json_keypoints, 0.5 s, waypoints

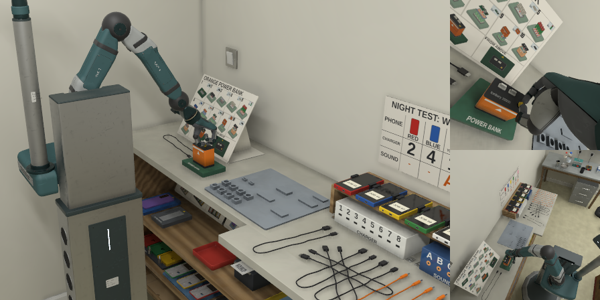R -1 -484 106, 0 0 -100, -16 -99 0, 0, tips 18 35 106, 19 54 108, 7 44 66. Base. Camera -1819 604 960, 78 -50 -38, -54 -84 0
{"arm": {"points": [-1.6, -483.5, 225.9, 0.1, -473.7, 105.8, -3.1, -493.4, 105.9], "thumb": [17.8, 34.8, 106.3], "index": [18.7, 54.2, 108.4], "middle": [6.6, 43.9, 66.4]}, "base": [0.0, 0.0, 0.000]}

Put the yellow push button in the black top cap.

{"arm": {"points": [-4.4, -500.0, 224.1, -2.5, -490.2, 104.1, -5.6, -510.0, 104.1], "thumb": [17.8, 37.8, 105.3], "index": [19.1, 51.8, 107.1], "middle": [6.6, 44.0, 66.6]}, "base": [0.2, 0.0, 0.000]}
